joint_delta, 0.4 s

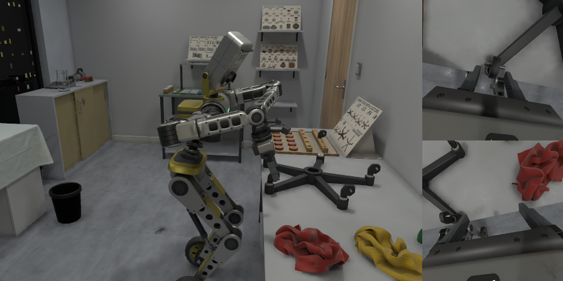R joints 81 111 -65 121 -83 81 11, 317 -470 183, 38 0 -93, 0 -100 0, 110. L joints 103 14 -101 127 -99 83 114, 310 6 82, 26 0 -96, 0 -100 0, 53. Torso joints 314. Base. Camera 238 -1546 634, -13 94 -31, 99 14 0

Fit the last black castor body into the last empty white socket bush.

L502500503500505502499499 B500500500
